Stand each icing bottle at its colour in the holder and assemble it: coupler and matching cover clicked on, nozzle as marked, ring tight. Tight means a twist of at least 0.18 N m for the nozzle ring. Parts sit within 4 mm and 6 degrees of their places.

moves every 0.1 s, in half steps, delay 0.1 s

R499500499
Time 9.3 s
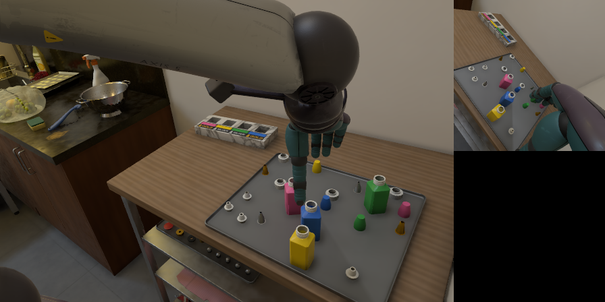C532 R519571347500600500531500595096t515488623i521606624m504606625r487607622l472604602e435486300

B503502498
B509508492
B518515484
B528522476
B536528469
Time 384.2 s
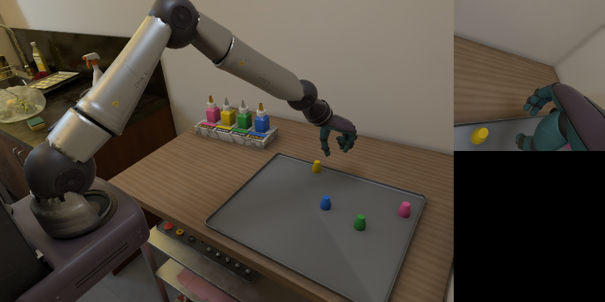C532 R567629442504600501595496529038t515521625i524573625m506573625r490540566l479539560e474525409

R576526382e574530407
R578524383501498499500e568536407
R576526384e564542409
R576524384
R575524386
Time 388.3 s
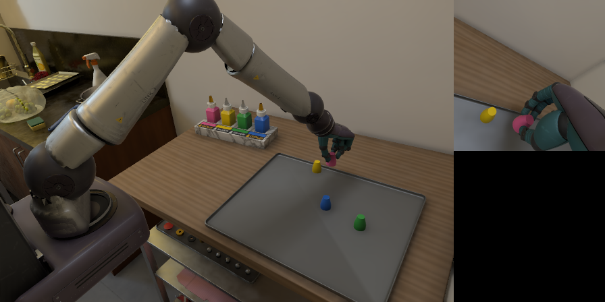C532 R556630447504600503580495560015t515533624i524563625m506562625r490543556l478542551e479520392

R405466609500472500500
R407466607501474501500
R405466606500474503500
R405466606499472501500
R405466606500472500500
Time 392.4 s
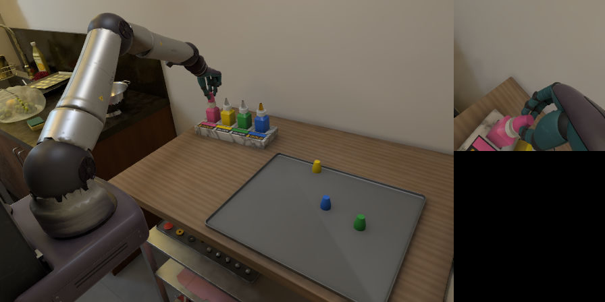C532 R469616548506600505541493591015t515532624i524562625m506562625r490543556l478542551e426532443

R500522494
R500524494t504519493
R500528494
R501530496
R501534496
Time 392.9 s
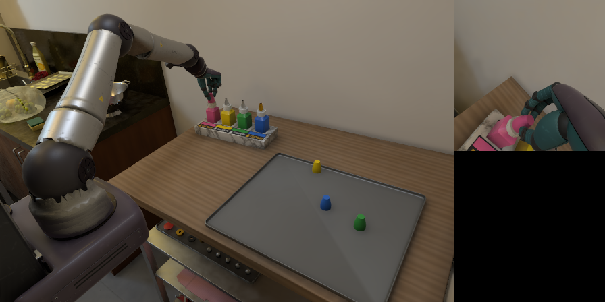C532 R469617547507600505541492591015t515532624i524562625m506562625r490543556l478542551e426533444

R500536494t502521493i498491498m500491497
R500498497
hold
hold
R500502497500500500500
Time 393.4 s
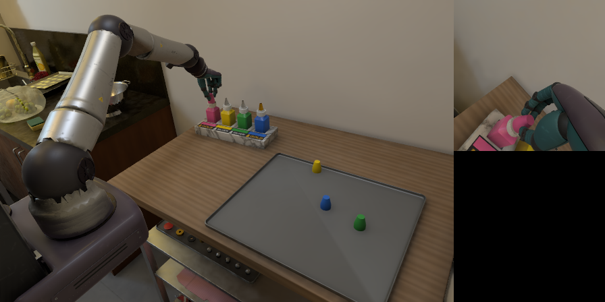C532 R469617548506600505541493591015t515532624i524562625m506562625r490543556l478542551e426533444

R500502494
hold
R500502494t501510497i499495498m500495498
R500500494499500501500t500499500i500499500m500499500
Rt500498500i500502500m500502500
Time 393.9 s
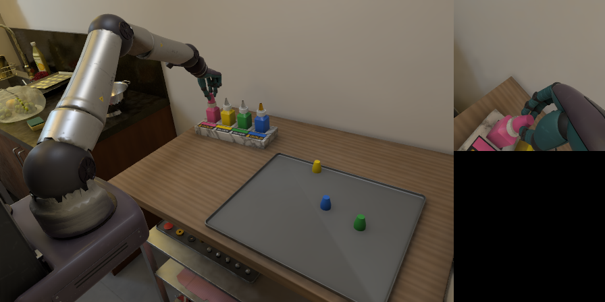C532 R469617548507600505541493591016t515532624i524563625m506562625r490543556l478542551e426532443

R499498496t500496500i500504500m500505500
R501482496t500491500i500511500m500512500r500499502l500499501
R501452496t500489500r500497503l501498505
R517432480t500493500i500506500m500506500r500498506l500499503
R540434450500502500500t500498500m500501500r500499504l501499505
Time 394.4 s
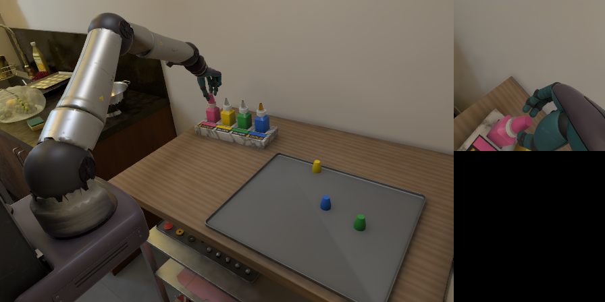C532 R469614547506600504541494591037t515521624i524573626m506573626r490541558l478540554e426529442

R567456423l500499504
R582484407500504503500r500500502
R591508398r500500502l500499502
R590522396r500500502
R590528396501504501500r500500502l501500501
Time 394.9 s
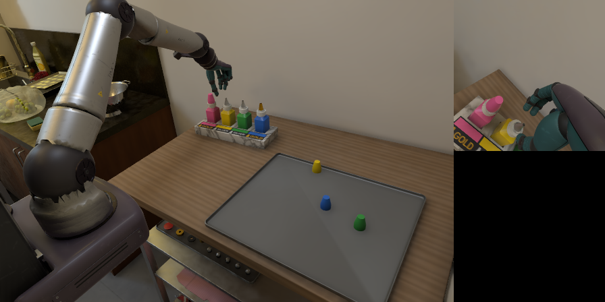C532 R483608532505600504543494590038t515520624i524573625m506573626r490540563l478539559e436518432

R592528394r500500502
R592530394499504501500r500500502
R592530394
R592530394499502501500
R592530394501504501500
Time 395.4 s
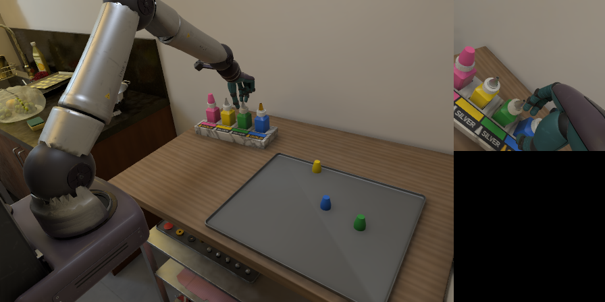C532 R502615511505600504545494589038t515520624i524573625m506573626r490540566l479539559e452515420

R592528394
R592530394500504503500
R592530394
R592530394
R592530394501502501500
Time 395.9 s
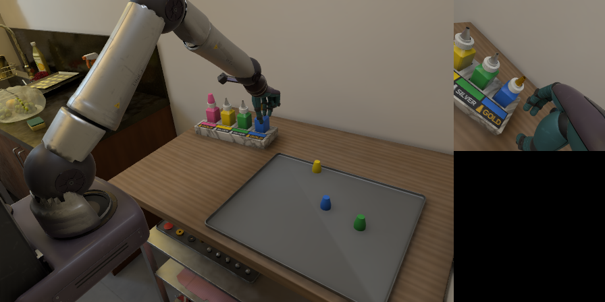C532 R520621490504600504547495588038t515520624i524573625m506573626r490540566l479539559e469516405

R593530395501504501500
R593530395
R592532397500504503500
R589536397
R588542398500504503500
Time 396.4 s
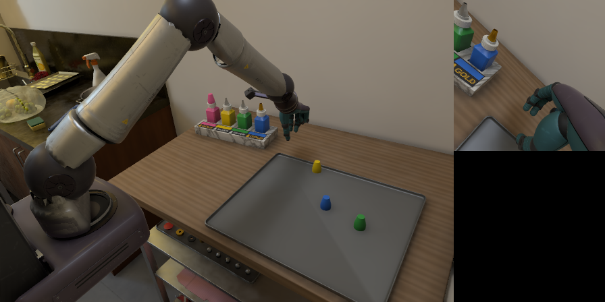C532 R539628470503600504549495587038t515520624i524573625m506573626r490540566l479539559e483523388

R577552410
R558562431
R536556457
R519536477
hold
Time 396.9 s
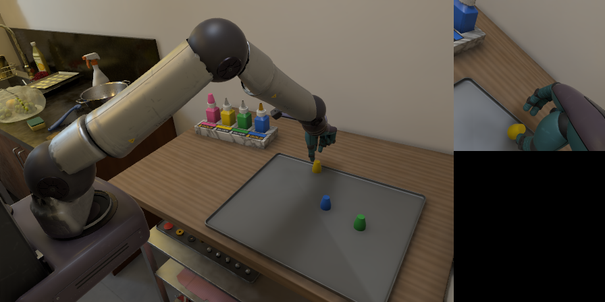C532 R552638455501600504550496586038t515520624i524573625m506573626r490540566l479539559e491533379

hold
R497500497
hold
hold
R497512503t500505500i500495500m500495500
R499524504
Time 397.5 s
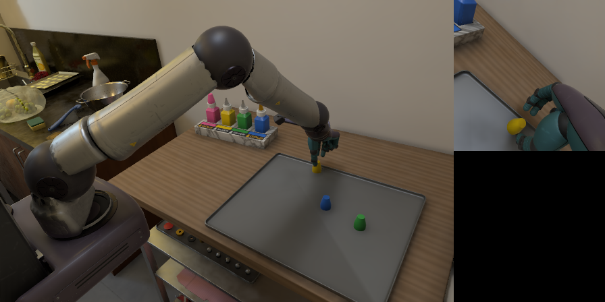C532 R553640454502600504550496586038t515521624i524573625m506573626r490540566l479539559e491534379

R499534504i500494500m500494500
R499532501t500504500i500494500m500494500
R497524500i500494500m500494500
R497516500500500497500t500503500i500494500m500494500
Rt500504500i500494500m500494500
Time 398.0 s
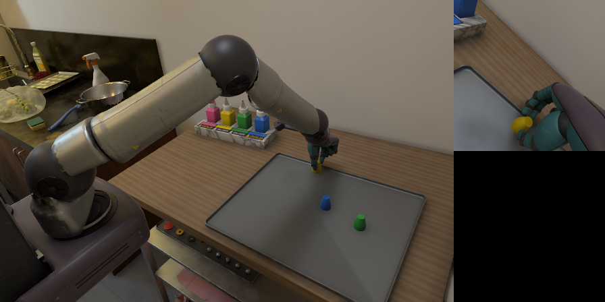C532 R553646455501600504550496586021t515527624i524563626m506563626r490540566l479539559e493538379

Rt500504500i500494500m500494500
R497502500500500500500t500504499i499498499m500498499
Rt501512497i498495498m500495497r500500498l500500498
Rt502520493i498492496m499492495r500500497
Rt502521493i498490496m499491495l501500497
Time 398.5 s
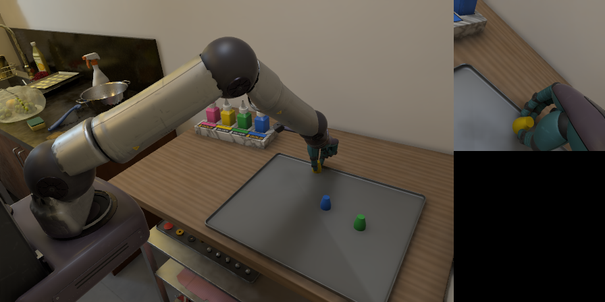C532 R553646455502600504550495586017t515528624i523560625m506560625r490540565l479539559e493539379

R499496499t502522493i498489496m499489495r500500497
R499476499r500500497l501501497
R494450503
R479420522t502514496i499492498m500491497r500500497l500500498
R458406546l500500498
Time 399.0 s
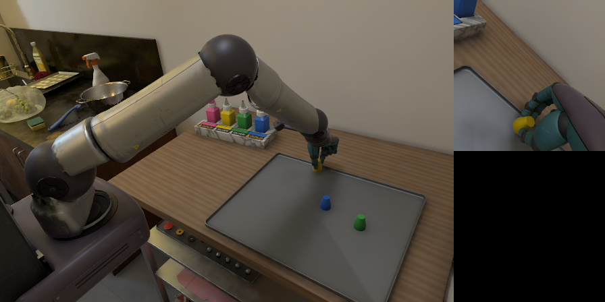C532 R553642456502600504550495586016t514530624i523560625m506561625r490540561l479540555e491534380

R436412574r500501497l500500498
R419428592l500501498
R411442603
R408450606r499501499l500501499
R407452607
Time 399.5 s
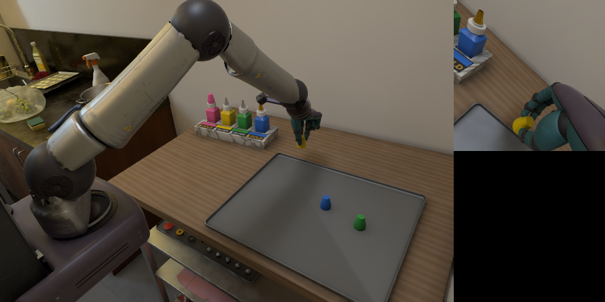C532 R539627472502600504550495586016t514529624i524560626m506560626r490541557l479541552e479521394

R405454609
R404454610r500501499l500501499
R405456612e409478593
R407456610
R407456610
